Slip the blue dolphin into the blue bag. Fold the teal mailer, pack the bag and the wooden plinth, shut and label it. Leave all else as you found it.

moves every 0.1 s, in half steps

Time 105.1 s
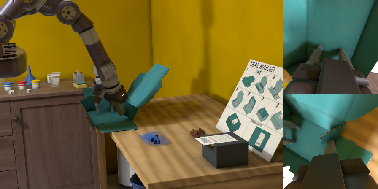C512 R475626743520588543578512439000e428516708 L454633779504599484403500474057e416516786

R495490426501508511500
R481484436501514517500
R466478446501518523500
R455474454502522528500
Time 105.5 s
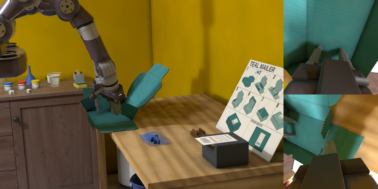C512 R470621731513590542568523431000e429510700 L454633779504599484403500474057e416516786

R450472456502524530500
R450470456501524532500
R452470457503524532500
R454474459502522530500
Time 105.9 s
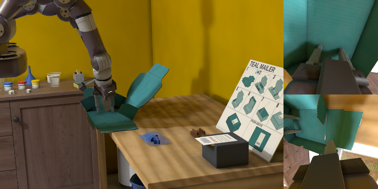C512 R460614722501590543548537421000e430500694 L454633779504599484403500474057e416516786

R470484475501514519500
Re516496501
hold
hold
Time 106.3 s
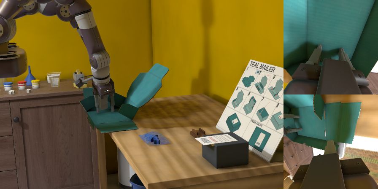C512 R458613720498590543543539419000e430497692 L454633779504599484403500474057e416516786

R453504490501508511500
R407506483503514520500
R389506482503516520500
R394514484503516520500e492500493 Le502526509
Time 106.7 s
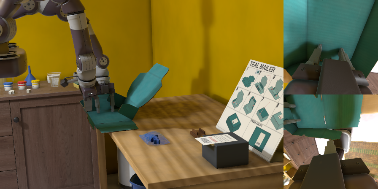C512 R439614717492589544530545416000e426496689 L454633779504599484403500474057e416516786

R423542492502512515500 Le509524511
R458572500501506511500
R496578507
R523566513
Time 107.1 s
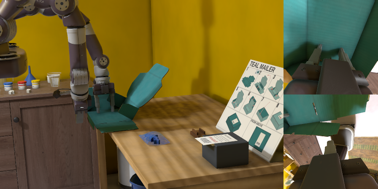C512 R433627717487588545523547415000e429507688 L454633779504599484403500474057e416516786

R546540514
R563514514
R571494514
R568484516
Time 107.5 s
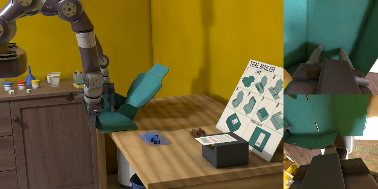C512 R446629721487588545523547415000e434512691 L454633779504599484403500474057e416516786

R560480530
R549482546
R533488560
R516494567
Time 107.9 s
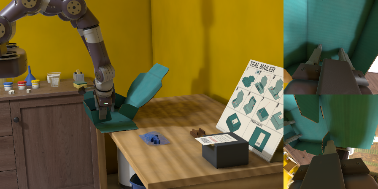C512 R455626732487588545523547415000e436511699 L454633779504599484403500474057e416516786

R494500569
R475506565
R457514554
R449520539
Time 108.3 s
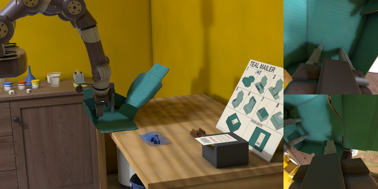C512 R449628745488589545523546415000e433511709 L454633779504599484403500474057e416516786

R463516520
R491504502
R524492476
R546484455
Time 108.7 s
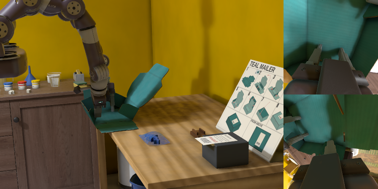C512 R450627744488588545523547415000e433511710 L454633779504599484403500474057e416516786

R547486439501500498500
R532490432502500494500
R508482436503500482500
R490472443507498469500e471468462
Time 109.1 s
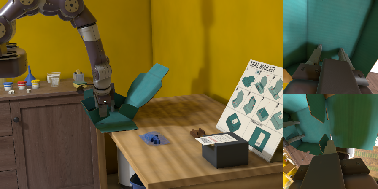C512 R455623731496588548528547416000e434508699 L454633779504599484403500474057e416516786

R473480448508496459500
R460498451509496455500
R448524456510496453500
R443548460509498457500
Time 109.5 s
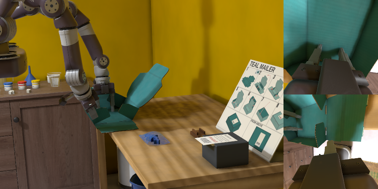C512 R446624721524581554545540420000e420508689 L454633779504599484403500474057e417516786

R458574473505498470500
R481590486502498486500
R501588498
R514574502
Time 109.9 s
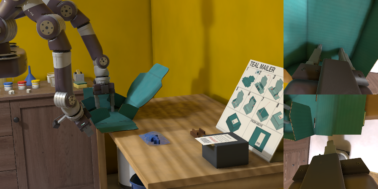C512 R444642719532576556549538421000e416527684 L454633779504599484403500474057e416516786

R533544508498500499500e534542520
R545518511
R533506508
R512502501
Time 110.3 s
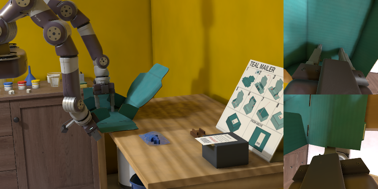C512 R451645721532577556549537421000e420533686 L454633779504599484403500474057e416516786

hold
hold
R499482502
R498460506
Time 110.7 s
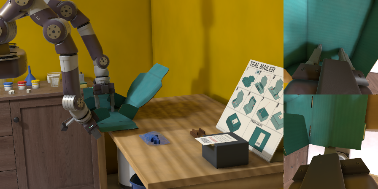C512 R450642721532577555549537421000e420531687 L454633779504599484404500474057e416516786

R497452510
R497454516
R498456522
R497458526502500501500
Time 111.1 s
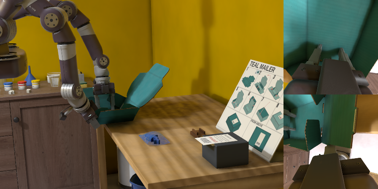C512 R449632724532577555549536421000e418521690 L454633780504599484404500473057e416516786

R497466524501502511500
R501474519502502521500
R502480513504504528500
R505482512505504533500
